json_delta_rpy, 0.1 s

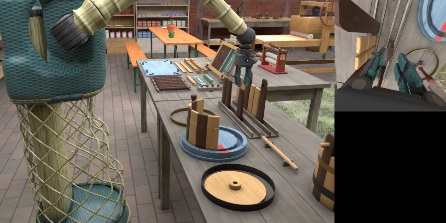R 884 -91 221, 0 0 -100, -100 -8 0, 34. Base. Camera 329 -1619 666, 10 93 -36, 99 -11 1

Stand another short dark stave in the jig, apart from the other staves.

{"arm": {"position": {"x": 0.3, "y": 0.5, "z": -5.2}, "rotation": {"roll": 0.0, "pitch": 0.0, "yaw": -0.3}}}
